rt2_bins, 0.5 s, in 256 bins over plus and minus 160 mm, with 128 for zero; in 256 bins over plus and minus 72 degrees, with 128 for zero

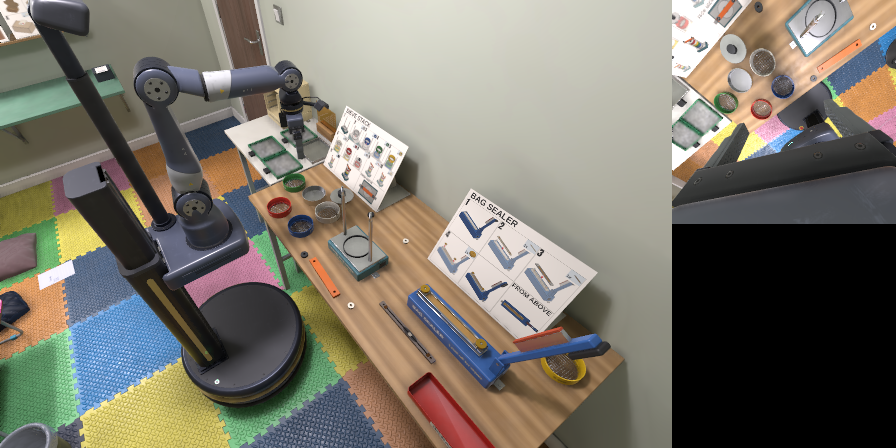R 424 -69 408, -1 -1 -100, -38 -93 1, 110. Base. Camera 18 -979 1051, 34 60 -72, 83 -55 -6

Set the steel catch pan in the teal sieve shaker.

0 153 164 49 128 128 104 0 128 128 128
